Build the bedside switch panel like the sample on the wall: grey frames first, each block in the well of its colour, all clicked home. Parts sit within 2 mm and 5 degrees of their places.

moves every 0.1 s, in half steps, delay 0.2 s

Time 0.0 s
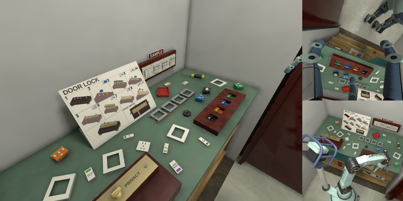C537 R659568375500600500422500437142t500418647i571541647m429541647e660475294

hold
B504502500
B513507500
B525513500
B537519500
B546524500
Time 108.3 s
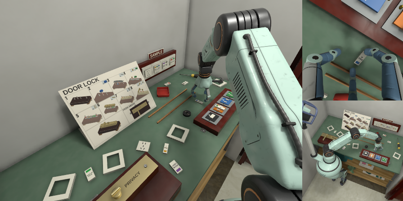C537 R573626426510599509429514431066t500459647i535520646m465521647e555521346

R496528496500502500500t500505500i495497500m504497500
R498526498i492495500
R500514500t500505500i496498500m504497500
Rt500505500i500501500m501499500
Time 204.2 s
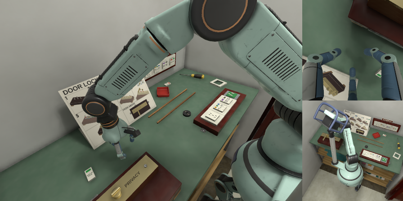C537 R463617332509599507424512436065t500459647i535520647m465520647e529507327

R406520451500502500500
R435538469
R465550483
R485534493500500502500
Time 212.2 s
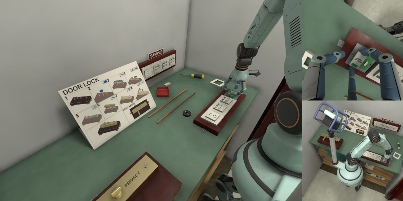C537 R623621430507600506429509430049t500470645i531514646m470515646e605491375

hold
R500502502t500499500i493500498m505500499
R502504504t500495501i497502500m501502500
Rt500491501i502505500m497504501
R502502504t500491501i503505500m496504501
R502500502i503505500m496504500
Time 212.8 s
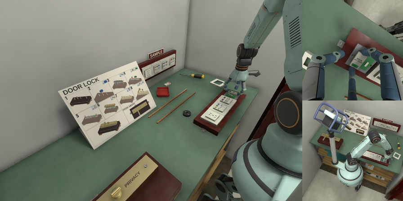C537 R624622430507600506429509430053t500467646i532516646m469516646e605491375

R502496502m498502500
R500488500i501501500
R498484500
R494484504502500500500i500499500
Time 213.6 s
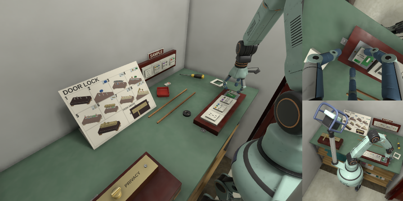C537 R622618433508599507429511430064t500460647i535520646m465520646e604490373

R493526509
R500528502
R500530502i498501502
R500526504504500502500i499502504
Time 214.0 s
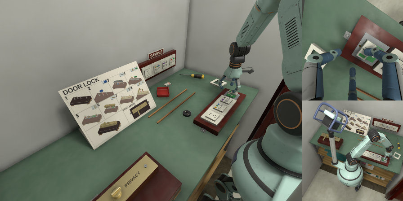C537 R618620436511599508430513430064t500460647i536519644m465520646e601492376

Ri499503505
R500524506i499503506
Ri499504506
R498522506i499504507
R498516506i499505507
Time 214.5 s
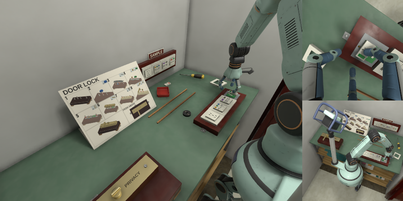C537 R618621436511599507429513430063t500460647i535518643m465520646e601493377

R500506506
R498496504i499505505
R492490505508498503500t500506500i493499501m505497500
R471490514510494505500t500512500i488495498m510494500
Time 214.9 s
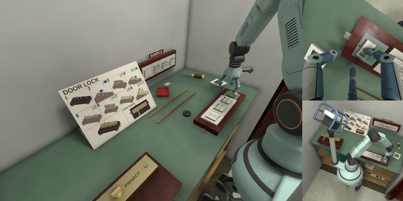C537 R618619437511599507430513430064t500460647i535520649m465520646e601492376

R448494526515488507500t500512500i488492497m510494500
R419498540517484509500t500502500i491493497m503499500
R398500552517484509500t500506498i487491495m509495497
R388500557517482511500t500503499i496497498m503498499
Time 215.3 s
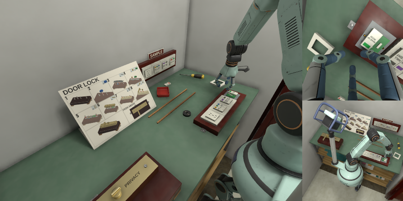C537 R610618441506599515434516427042t500471647i524515648m474515647e599491374

R384500559517482511500t500509497i492495496m510494496
R388500557515482513500t500500501i505503502m499500502
R386502559515482513500t500502499i498499499m504498499
R386502559515482513500t500497502i507504503m496502502
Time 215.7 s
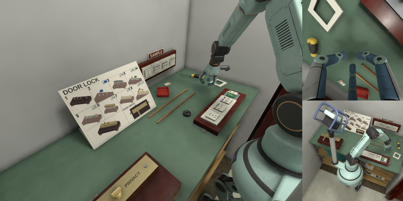C537 R585618454497596527442520421026t500477644i516509644m481511644e592493377

R384500559515482513500
R384500559515482515500i505503502
R386500559513480515500
R386500561513480515500
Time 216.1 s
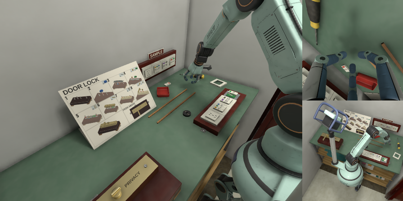C537 R560618467484592536451524416034t500474646i521512646m478512646e584500382

R386502561513482515500
R390502559511484515500
R421502542509488511500
R462500521
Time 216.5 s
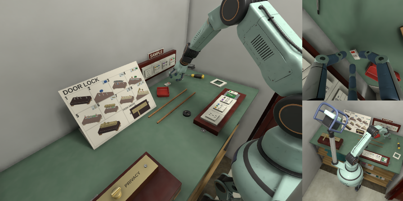C537 R535618479470586540461527412036t500474647i522513647m478513646e576509388

hold
hold
hold
R504502498492512507500
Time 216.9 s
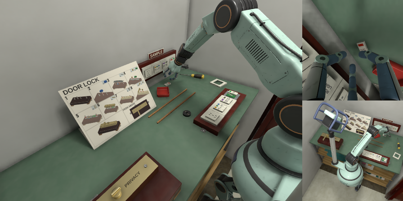C537 R527618484465584542463528412036t500474647i523513647m478513646e573515391

R508504493487524513500
R509506491481534519500
R507506491478540524500
R506508494474546526500
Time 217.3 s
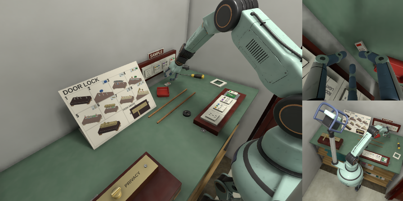C537 R528618483464584540451520415036t500474647i523513647m478513646e573515391

R506512496470552528500
R506512498468556531500
R504512500468560533500
R498512502467562535500
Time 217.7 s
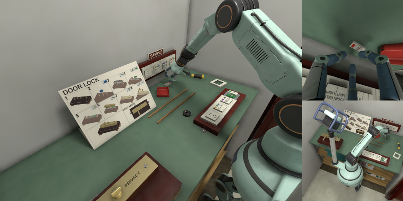C537 R529620481461585537422491438036t500474647i523513647m478513646e574515392

R494510502467562535500
R490506507467562535500
R487506509466562533500
R485504511468558533500
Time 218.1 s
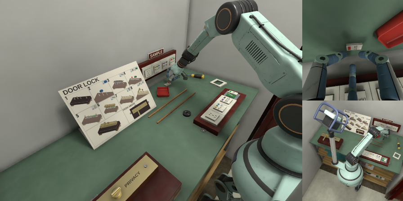C537 R529622482457583535410459486036t500474647i523513647m478513646e575518393

R481502514470554530500
R481500516472548528500
R481500514476544526500
R487500509480538522500
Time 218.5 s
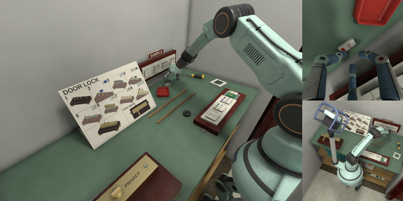C537 R525623484452581535426442534036t500474647i523513647m478513646e575521395

R492500507485530515500
R496500502493516509500
hold
hold
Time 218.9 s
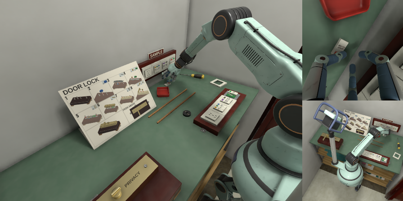C537 R522623486450579536446439559036t500474647i523513647m478513646e574523396

R500500500500500500500
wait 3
R500504498
R498510498
R498512498
R500512500
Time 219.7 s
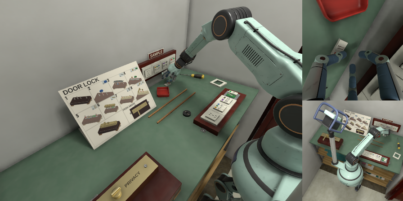C537 R522623486450579537447439559036t500474647i523513647m478513646e574523396

R500512500
R500512500
R500510500
R500508500
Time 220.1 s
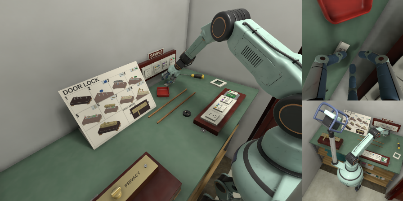C537 R522626486450579536447439559036t500474647i523513647m478513646e574525397

R500510500
R500498500
Rt500496502
hold
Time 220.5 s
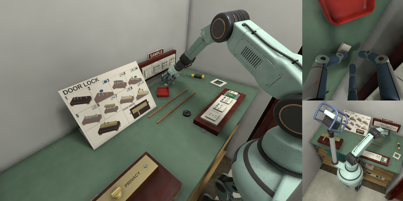C537 R522627486450579537447439559034t500477645i523513647m478513646e574525397

hold
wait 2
R504502500t500497500
R512504495
R527502490
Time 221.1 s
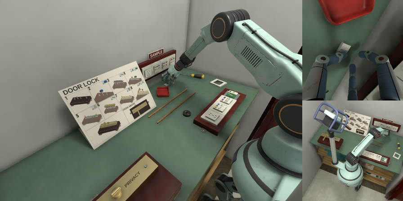C537 R522627486450579537447439559035t500475647i523513647m478513646e574525397

R539502485t500496501
R545502482
R543502483t500496502
R531502486
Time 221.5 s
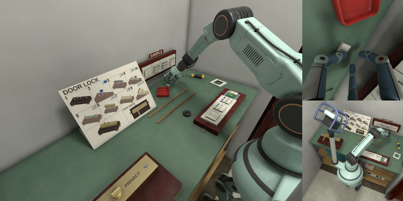C537 R527627484450578537447439559035t500475646i523513647m478513646e576522396

R519502492t500495502
R508502497
hold
hold
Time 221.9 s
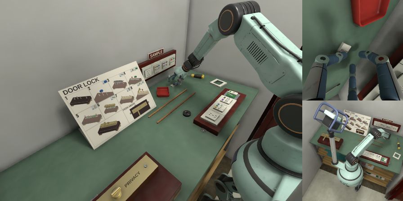C537 R534627481450578537447439559035t500475646i523513647m478513646e579519396

Rt500494502
R500502500t500488502i505503500m495503501
R500498500t500476501i513508500m487508501
R498496500498500500500t500474500i512507500m488507500
R498498498496500496500t500475500
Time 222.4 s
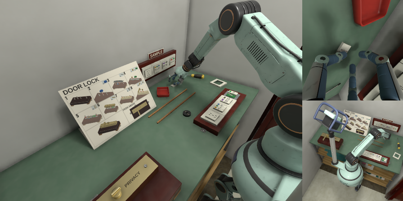C537 R535627481450579537447439559037t500474646i523514647m477513646e580519395

R500502496493500492500t500478500
R500504494485502483500t500481501
R501506492476504474500t500483501
R503506492469506464500
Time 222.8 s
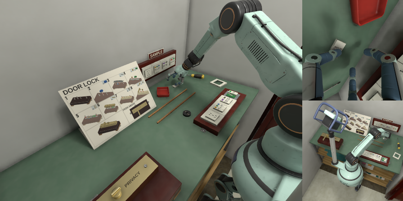C537 R535625480452581535446442560065t500459645i535520647m465520646e579518395

R509506489467506458500t500490501
R511502489465508457500t500496501
R511500489463508457500t500509501
R509500491467508460500t500514500
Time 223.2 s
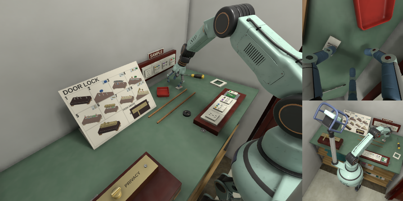C537 R536626478475595517437470572075t500444646i535521647m465520646e575522396

R508500493471506466500t500512500
R506502496480504475500t500507500
R504506498491502489500t500503500
R500504498
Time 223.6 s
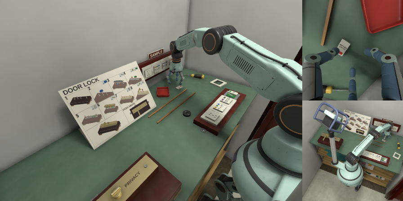C537 R540626475503600493438507578068t500456647i535521647m465520646e568541401

hold
hold
hold
hold
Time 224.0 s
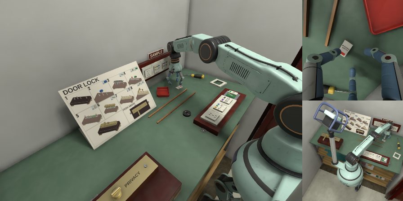C537 R540626474508599489439514578066t500459647i535521647m465520646e567548402

R500498500
R502496498498500500500
R505496492498502498500
R513498481496504496500
R525498462492508495500
R534502451489510493500
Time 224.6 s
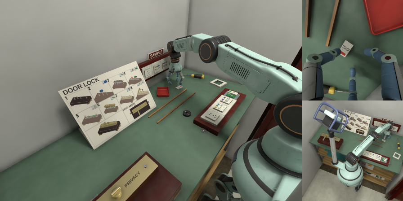C537 R541626474509599488439515578066t500459647i535521647m465520646e567547402

R525502462492508495500
R511502483496504496500
R504502496
hold
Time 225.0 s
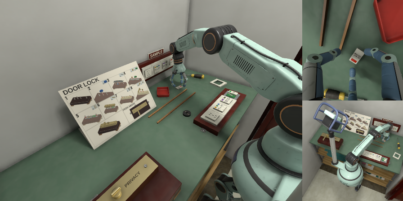C537 R546626465512598482445521580066t500459647i535521647m465520646e568537400

hold
hold
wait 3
R502504500
R502510500
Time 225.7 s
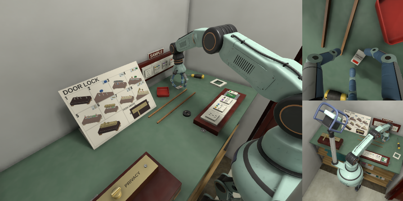C537 R547626465513597481445523581066t500459647i535521647m465520646e568537400

R502522500500502500500
R502528500t500506500i495497500m504498500
R502524500t500510500
R500514500t500505500i495497500m504498500
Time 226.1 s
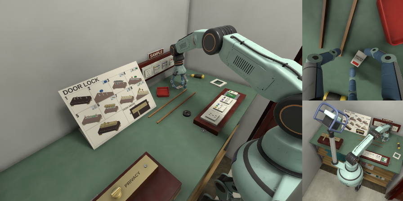C537 R547629465512597481446523581066t500459647i535520647m465520646e569538400

R500508500t500505500i495498500m504498500
Ri495498500m504498500
Rt500501500i498500500m501500500
Rt500503499i494498499m505498499
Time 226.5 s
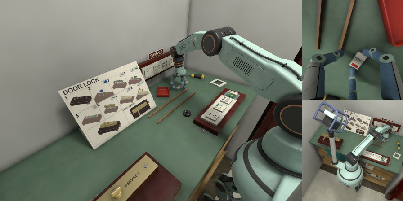C537 R547631465512598482446522581054t500467647i532517647m468518646e568540401

Rt500506497i490496497m510496497
Rt500506498i489495497m510495497
hold
hold
hold
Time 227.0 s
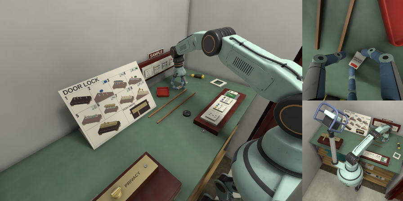C537 R547632465512598482446522581047t500474644i530514646m469515645e568540401

R502492498i491498498
R502476498t500499500i492499498m508499499
R506448496500494500500i492499499
R517430491500482500500i493500499
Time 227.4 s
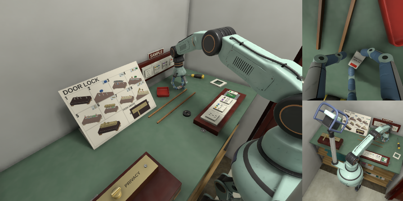C537 R547630465512597481446522581046t500475645i530514646m469514645e569539401

R544442474500460500500m508499499
R575468456500440500500m507500499
R598486442500430500500
R609494433500426502500t500499500
